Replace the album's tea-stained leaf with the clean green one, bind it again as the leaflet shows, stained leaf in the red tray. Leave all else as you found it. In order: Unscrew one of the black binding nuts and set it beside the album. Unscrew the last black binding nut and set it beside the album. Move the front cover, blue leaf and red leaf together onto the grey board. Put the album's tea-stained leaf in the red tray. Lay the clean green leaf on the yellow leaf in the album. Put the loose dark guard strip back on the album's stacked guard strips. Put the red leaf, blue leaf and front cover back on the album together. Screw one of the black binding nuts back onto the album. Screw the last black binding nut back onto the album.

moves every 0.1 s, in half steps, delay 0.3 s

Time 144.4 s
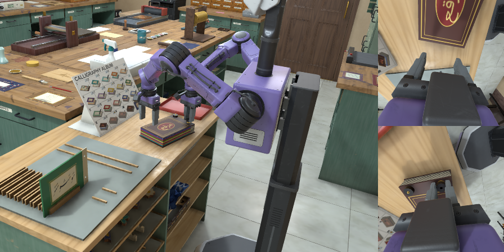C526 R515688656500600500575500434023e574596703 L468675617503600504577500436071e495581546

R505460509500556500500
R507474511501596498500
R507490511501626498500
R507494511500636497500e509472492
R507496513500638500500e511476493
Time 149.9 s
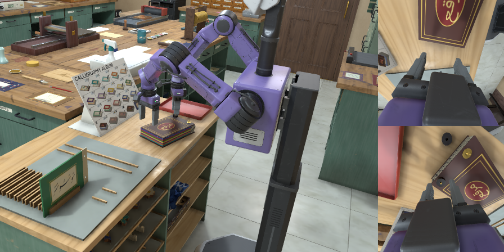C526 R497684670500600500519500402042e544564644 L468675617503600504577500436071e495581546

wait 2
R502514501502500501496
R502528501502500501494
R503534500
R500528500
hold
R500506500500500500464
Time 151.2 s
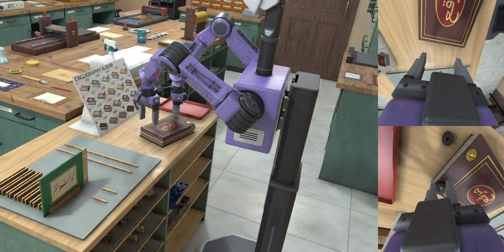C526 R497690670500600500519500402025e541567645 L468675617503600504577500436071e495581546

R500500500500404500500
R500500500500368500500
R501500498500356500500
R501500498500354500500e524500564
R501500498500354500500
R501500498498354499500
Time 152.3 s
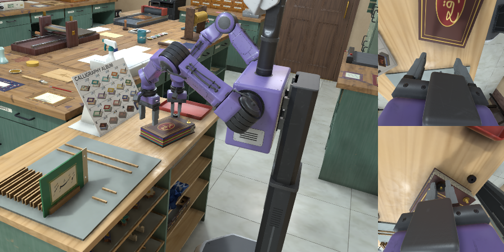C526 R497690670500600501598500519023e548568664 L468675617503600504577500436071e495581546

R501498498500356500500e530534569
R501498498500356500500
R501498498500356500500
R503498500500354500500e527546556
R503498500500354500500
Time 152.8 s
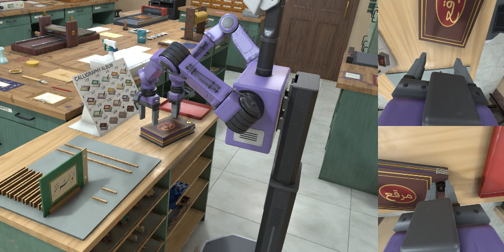C526 R497690670500600500527500596023e554573678 L468675617503600504577500436071e495581546

R502498501500356500500
R502498501502356501500e522546540
R502498501502356501500
R500498500502354501500
R500498500502354501500e516542528
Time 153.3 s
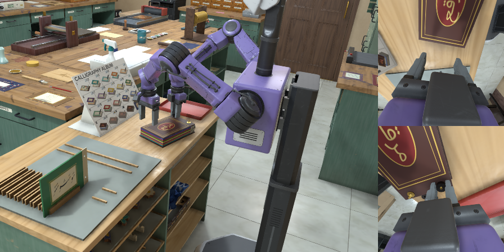C526 R497690670500600500419500559023e561584693 L468675617503600504577500436071e495581546

R500498500502356501500
R500498500502356501500
R499498502500356500500e515536519
R499498502500354500500
R499498502500354500500
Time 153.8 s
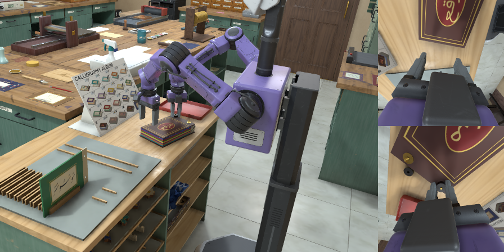C526 R497690670500600500407500464023e564592698 L468675617503600504577500436071e495581546

R500498500500364500500
R500498500499404502500
hold
hold
hold
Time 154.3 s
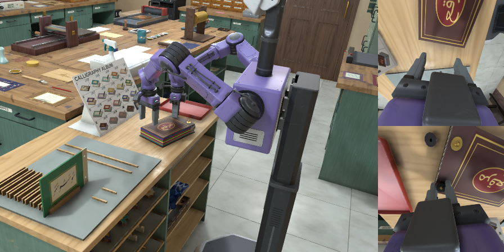C526 R497690670500600500489500401023e566599701 L468675617503600504577500436071e495581546

R500498500500500500500
hold
hold
R500498500499550502512e498498499
R500498500499598502500
R501500498499636502500
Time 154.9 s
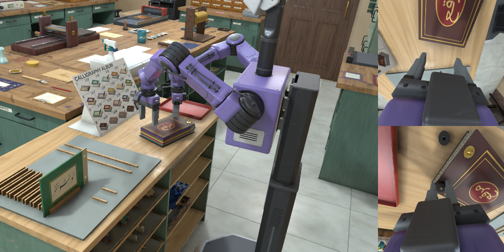C526 R497690670500600500511500401023e567599702 L468675617503600504577500436071e495581546

R501500498500644500500e490470487
R501500498498646499500
R500500500498646499500
R500498500498644499500e486464479
R500498500500644500500
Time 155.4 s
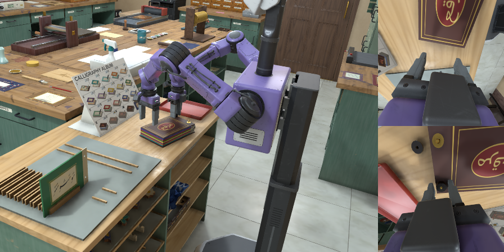C526 R497690670499600500437499423035e566596700 L468675617503600504577500436071e495581547

R501500498498644499500e482464474
R500500500498644499500
R500500500498644499500e477462467
R498498499498646499500
R501500498498646499500e476458459
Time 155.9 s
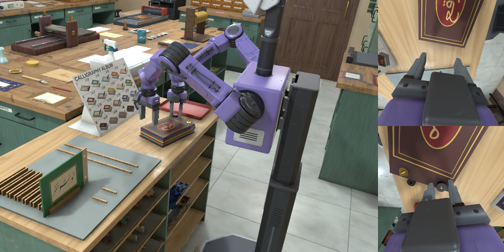C526 R497690670499600500402499522035e563588696 L468675617503600504577500436071e495581546

R501500498498644499500
R500500500500644497500
R500498500498644499500e473462444
R500498500498644499500
R501498498500644500500e474470442
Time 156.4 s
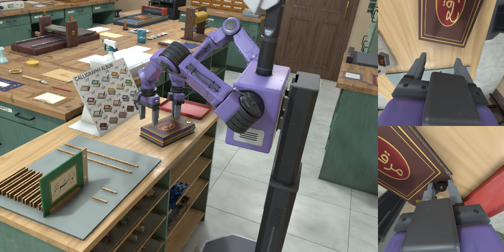C526 R497690670499600500476500597035e558578687 L468675617503600504577500436071e495581547

R500500500500644500500
R500500500500644500500
R500500500498644499500
R500500500498644499500
R500500500498644499500e477488442
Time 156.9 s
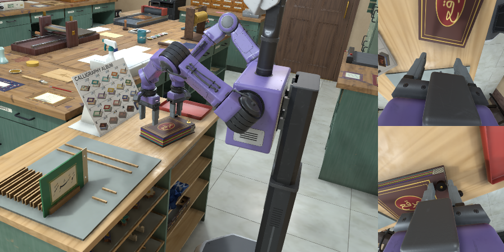C526 R497690670499600500576500565035e552570674 L468675617503600504577500436071e495581546

R500500500500644500500
R500500500500644500500
R500500500500644500500
R501500498498644499500e482500445
R500500500498628499500
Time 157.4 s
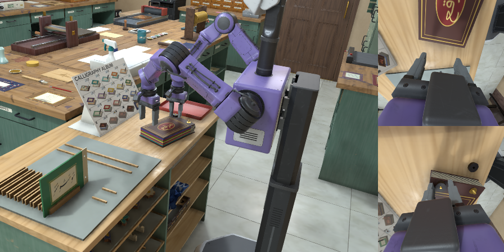C526 R497689670500600500592500461035e546567660 L468675617503600504577500436071e495581547

R500500500500546500500
R500500500502450501465
R501500498502380501500
R502498501500358500500e522498563
R501498498500354500500
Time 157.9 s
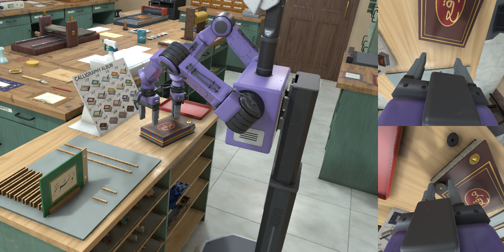C526 R497690670500600500535500406035e542567648 L468675617503600504577500436071e495581546

R500498500500354500500
R500498500500354500500
R500498500500356500500e529514568
R500498500500356500500
R500498500499356502500
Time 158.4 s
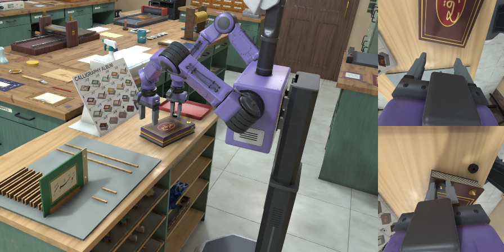C526 R497690670500600500599500486025e546567660 L468675617503600504577500436071e495581546

R500498500499356502500
R500498500500356500500e530530569
R500498500500356500500
R498498499499356502500
R498498499500356503500e530542559
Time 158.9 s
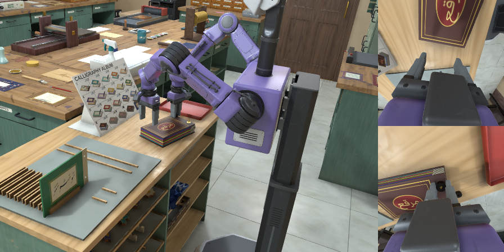C526 R497690670500600500547500588025e553572677 L468675617503600504577500436071e495581546

R498498499500356503500
R498498499502356501500
R498498499502356501500e526544545
R498498499502356501500
R500498500499356502500
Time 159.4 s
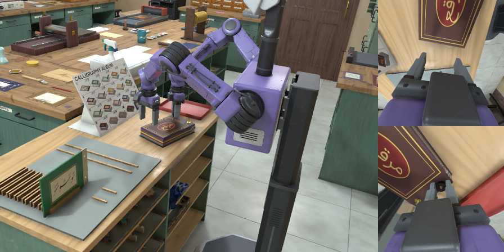C526 R497690670500600500452500588025e558579688 L468675617503600504577500436071e495581546

R501498498499356502500e521542532
R501498498500356503500
R501498498502354501500e519540525
R501498498502354501500
R501498498502354501500
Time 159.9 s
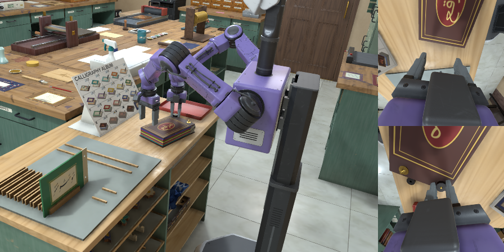C526 R497689670500600500400500497025e563588696 L468675617503600504577500436071e494581546

R501498498499356502500e517532518
R501498498500356500500
R500496500500364500500
R500498500500404500500
R502498501500452500500
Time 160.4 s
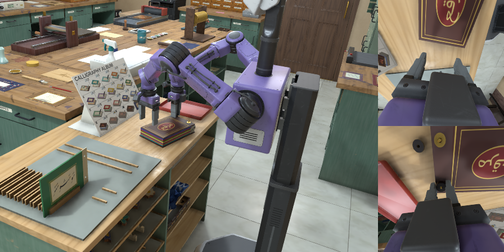C526 R497689670500600500458500409025e566596700 L468675617503600504577500436071e495581546

Re505508504
hold
hold
hold
R500500500500500500500
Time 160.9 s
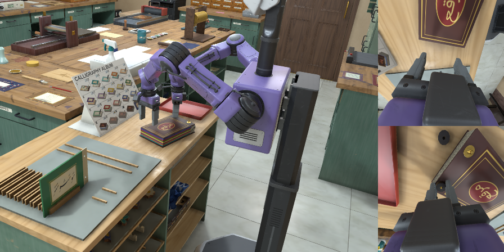C526 R497689670500600500511500401025e567600702 L468675617503600504577500436071e495581546

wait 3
R502498501500550500510
R502498501500598500500
R501498498500638500500e493472489
R501498498500644500500
R501498498500646500500
